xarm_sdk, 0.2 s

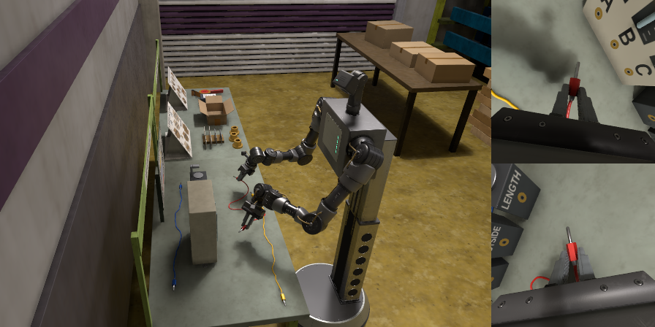R 523 -337 86, 41 -22 -88, -74 -65 -19, 17. L 557 85 85, 44 19 -88, 68 -71 19, 17. Base. Camera 826 1585 1429, -14 -83 -54, -99 16 2
right.set_servo_cartesian([523.3, -336.9, 85.7, -168.2, -25.4, -53.6])
right.set_gripper_position(131)
left.set_servo_cartesian([557.2, 85.3, 85.3, 168.0, -25.9, 49.1])
left.set_gripper_position(131)
base.move(0.0, 0.0, 0.0)

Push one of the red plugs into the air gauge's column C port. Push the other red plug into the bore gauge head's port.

right.set_servo_cartesian([549.4, -275.6, 88.6, -170.4, -25.4, -38.6])
right.set_gripper_position(71)
left.set_servo_cartesian([573.0, 65.3, 88.3, 170.3, -25.8, 35.1])
left.set_gripper_position(67)
